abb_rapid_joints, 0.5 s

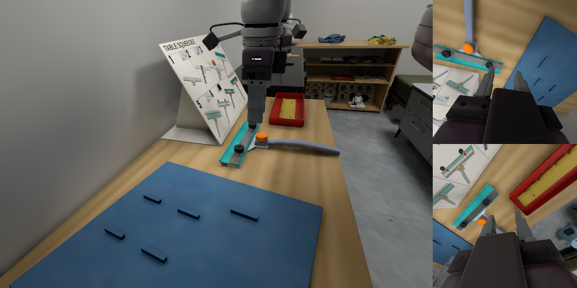R joints 8 27 35 96 0 22 18, 419 -241 148, -1 0 -100, -44 -90 0, 43. L joints -29 27 37 93 0 23 -139, 385 7 148, 1 0 -100, -20 98 0, 44. Torso joints 803. Base. Camera 261 425 314, 40 -78 -48, -90 -44 -4
T_ROB_R: MoveAbsJ [8.2,26.9,35.4,95.7,-0.3,22.3,18.1], vmax, fine, tool0;
T_ROB_R: g_MoveTo 43.5;
T_ROB_L: MoveAbsJ [-29.3,26.7,37.2,92.7,0.0,22.9,-139.3], vmax, fine, tool0;
T_ROB_L: g_MoveTo 44.3;
Set_torso [803.0];
Set_base [0.0,0.0,0.0];

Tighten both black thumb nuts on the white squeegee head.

Stop;
